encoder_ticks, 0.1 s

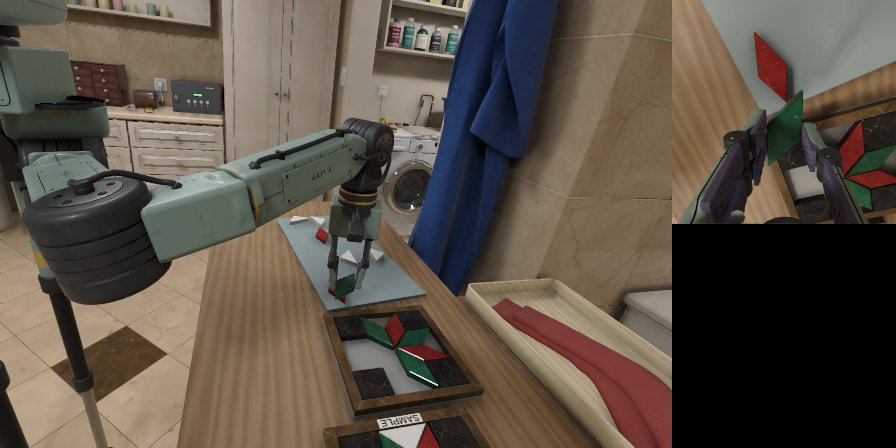R joints 73 93 -79 105 96 -100 -37, 680 -169 81, 0 1 -100, 94 -35 0, 33. Torso joints 616. Base. Camera 468 -664 422, 31 86 -40, 95 -30 10
2878,3108,1151,3244,3144,912,1631,33,616,0,0,2048

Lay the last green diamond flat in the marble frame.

2911,3101,1146,3191,3126,911,1645,26,618,0,0,2048
